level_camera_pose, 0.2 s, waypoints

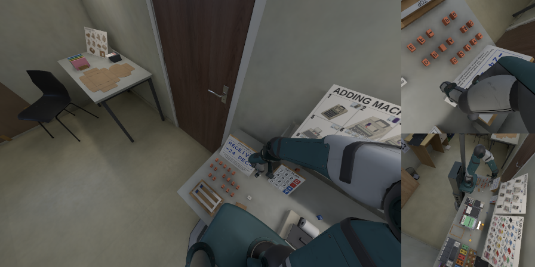R 293 632 240, 50 84 -23, -60 52 61, 0, tips 54 50 115, 20 48 121, 5 37 105. Base. Camera 850, 0 81 59, 100 0 0
R573658310550584477440552561000t500500500i500500500m500500500 B500500500

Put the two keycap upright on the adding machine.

R573658310550584478440552561000t499500500i500499500 B475500477
